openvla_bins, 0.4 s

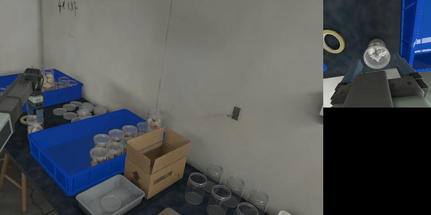R -646 43 1448, -14 90 41, 72 37 -58, 94. Camera 852, 14 -90 -41

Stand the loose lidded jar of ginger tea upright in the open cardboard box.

124 154 140 128 128 128 255
